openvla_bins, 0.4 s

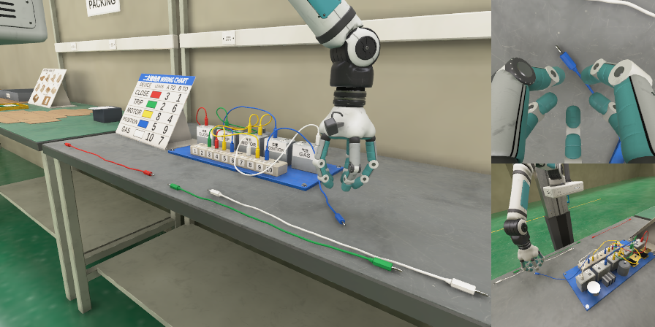R 194 34 649, -3 97 23, -6 -23 97, 39, tips 0 -28 146, 26 -9 146, 16 22 146, -16 22 147, -26 -8 147. Camera 302, 2 -96 -29

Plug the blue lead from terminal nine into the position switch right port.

129 138 128 125 123 128 63 128 128 128 128 128 128 128 128 128 128 128 128 128 128 128
